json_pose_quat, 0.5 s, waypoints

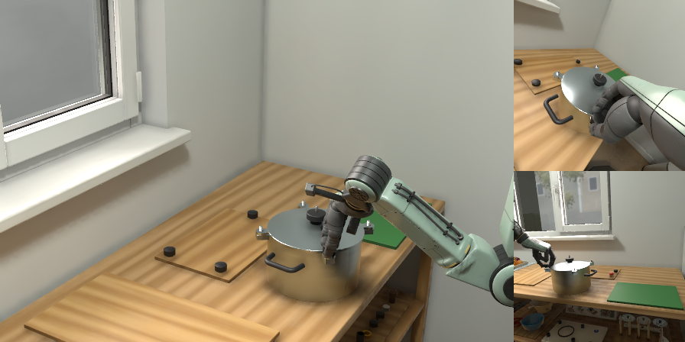R 446 139 938, 19 8 -98, 62 -78 5, 21, tips 20 35 148, 31 75 151, 8 75 149, -13 51 67. Base. Camera -448 1210 1662, 67 -64 -37, -68 -73 2
{"arm": {"position": [0.446, 0.139, 0.938], "rotation": [0.007, -0.938, -0.332, -0.102], "gripper": 0.021, "thumb": [0.020, 0.035, 0.148], "index": [0.031, 0.075, 0.151], "middle": [0.008, 0.075, 0.149], "ring": [-0.013, 0.051, 0.067]}, "base": [0.000, 0.000, 0.000]}

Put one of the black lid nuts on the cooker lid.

{"arm": {"position": [0.446, 0.139, 0.940], "rotation": [0.015, -0.862, -0.501, -0.082], "gripper": 0.026, "thumb": [0.020, 0.032, 0.148], "index": [0.030, 0.078, 0.150], "middle": [0.008, 0.078, 0.149]}}
